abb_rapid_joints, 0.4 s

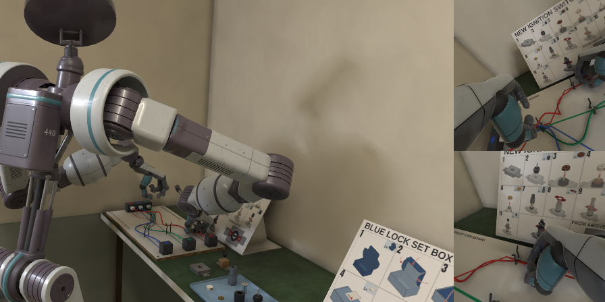R joints 73 50 -99 112 12 -56 133, 637 -121 815, 19 48 -85, 86 -50 -9, 0, tips 24 48 134, 28 65 136, 9 56 79. L joints 40 30 -34 111 33 -76 18, 665 90 919, 1 -5 -100, -91 42 -3, 8, tips 24 -38 133, 26 -78 136, 9 -54 93. Torso joints 540. Base. Camera -975 -980 1481, 90 41 -17, 42 -91 6
T_ROB_R: MoveAbsJ [72.9,49.9,-98.7,111.8,12.1,-56.1,133.5], vmax, fine, tool0;
T_ROB_R: g_MoveTo 0.0;
T_ROB_R: Set_thumb [23.8,47.9,133.8];
T_ROB_R: Set_index [27.6,65.2,136.2];
T_ROB_R: Set_middle [8.9,55.8,78.6];
T_ROB_L: MoveAbsJ [40.2,30.3,-34.0,110.8,32.7,-75.5,18.5], vmax, fine, tool0;
T_ROB_L: g_MoveTo 7.6;
T_ROB_L: Set_thumb [24.2,-38.1,133.5];
T_ROB_L: Set_index [26.2,-78.0,135.8];
T_ROB_L: Set_middle [8.5,-54.3,93.0];
Set_torso [540.1];
Set_base [0.0,0.0,0.0];

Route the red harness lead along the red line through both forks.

T_ROB_R: MoveAbsJ [72.9,49.9,-98.7,111.8,12.1,-56.1,133.4], vmax, fine, tool0;
T_ROB_R: Set_thumb [24.9,55.6,129.8];
T_ROB_R: Set_index [28.8,57.4,132.0];
T_ROB_R: Set_middle [8.9,56.4,79.0];
T_ROB_L: MoveAbsJ [41.0,30.4,-39.8,111.3,27.7,-72.8,11.6], vmax, fine, tool0;
T_ROB_L: Set_thumb [24.2,-38.3,133.8];
T_ROB_L: Set_index [26.3,-77.8,135.9];
T_ROB_L: Set_middle [8.5,-54.4,93.2];
